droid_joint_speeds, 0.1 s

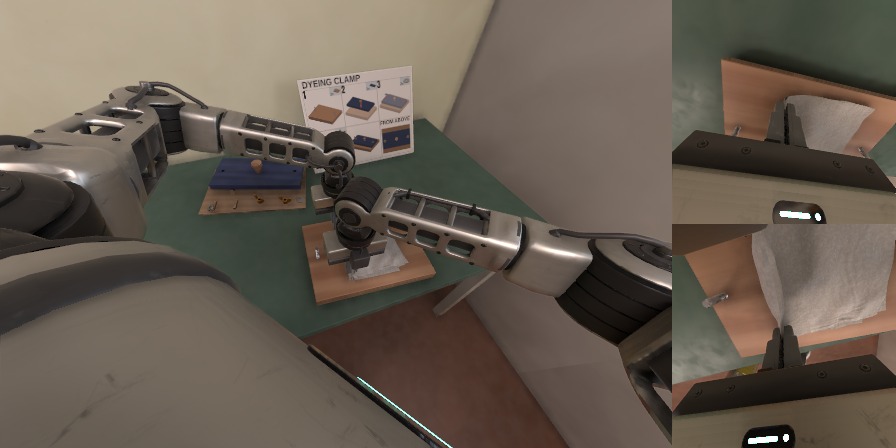R joints 71 -11 -98 82 72 -83 48, 317 138 64, 0 0 -100, 73 -68 0, 3. L joints 72 54 -93 107 -106 76 102, 405 231 64, 0 0 -100, 73 -69 0, 3. Torso joints 453. Base. Head 33 52. Camera 103 41 518, 52 33 -79, 54 -84 0

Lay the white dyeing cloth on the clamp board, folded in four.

[-0.05, -0.07, -0.04, -0.03, -0.04, 0.02, 0.05, 0.97, -0.05, 0.10, -0.02, 0.09, -0.05, -0.05, 0.00, 0.97, 0.000, 0.000, 0.000, 0.00, 0.00, 0.00]
